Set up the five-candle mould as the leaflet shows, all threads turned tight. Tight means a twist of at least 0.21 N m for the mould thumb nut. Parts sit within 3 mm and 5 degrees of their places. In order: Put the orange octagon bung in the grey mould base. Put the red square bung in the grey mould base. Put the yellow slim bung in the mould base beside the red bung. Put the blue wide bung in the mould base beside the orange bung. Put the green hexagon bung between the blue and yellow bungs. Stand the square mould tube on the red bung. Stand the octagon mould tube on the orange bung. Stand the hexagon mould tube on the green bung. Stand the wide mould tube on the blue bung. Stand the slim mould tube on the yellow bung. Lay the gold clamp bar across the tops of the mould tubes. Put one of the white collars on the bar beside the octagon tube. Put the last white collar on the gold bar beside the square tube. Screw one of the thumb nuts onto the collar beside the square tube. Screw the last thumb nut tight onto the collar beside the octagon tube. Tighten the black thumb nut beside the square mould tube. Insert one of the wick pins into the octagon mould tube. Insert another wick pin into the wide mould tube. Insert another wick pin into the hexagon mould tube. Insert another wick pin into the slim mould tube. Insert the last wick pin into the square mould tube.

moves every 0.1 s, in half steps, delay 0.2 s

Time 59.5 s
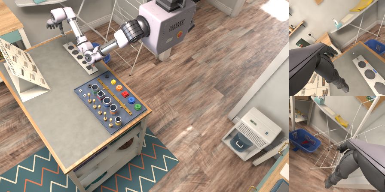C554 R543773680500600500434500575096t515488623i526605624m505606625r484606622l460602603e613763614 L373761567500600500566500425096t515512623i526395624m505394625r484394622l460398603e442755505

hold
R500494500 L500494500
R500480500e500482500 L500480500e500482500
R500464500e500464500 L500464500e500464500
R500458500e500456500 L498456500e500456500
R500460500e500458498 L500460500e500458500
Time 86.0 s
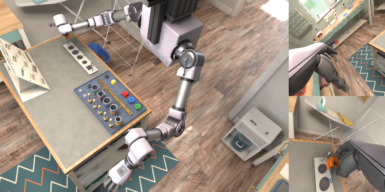C554 R379783586500600500502500600035t516522624i523572625m505572626r488543556l472540551e460735575 L494750316500600500581500559096t515512623i526395624m505394625r484394622l460398603e562744378

R500594500
R498572498
R498550498
R500528500
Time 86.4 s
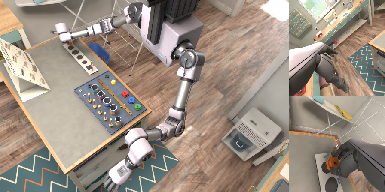C554 R379803588500600499507501600035t516522624i523572625m505572626r488543556l472540551e459743564 L494750316500600500581500559096t515512623i526395624m505394625r484394622l460398603e562744378

R500514500
R500506500
hold
hold
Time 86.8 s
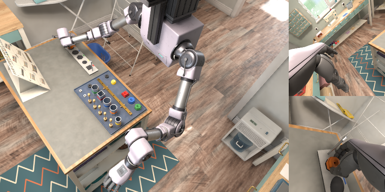C554 R379811588500600500506500600035t516522624i523572625m505572626r488543556l472540551e458745559 L494750316500600500581500559096t515512623i526395624m505394625r484394622l460398603e562744378

hold
R498504502504498496500
R498508504504494494500
R500512500502494494500t502525492
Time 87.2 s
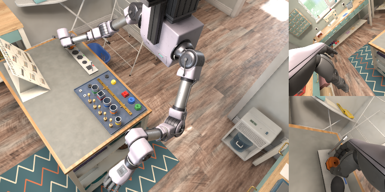C554 R379811588500600500506500600035t516522624i523572625m505572626r488543556l472540551e458745558 L494750316500600500581500559096t515512623i526395624m505394625r484394622l460398603e562744378

R502516500
R500516498
R500514500
R500510500
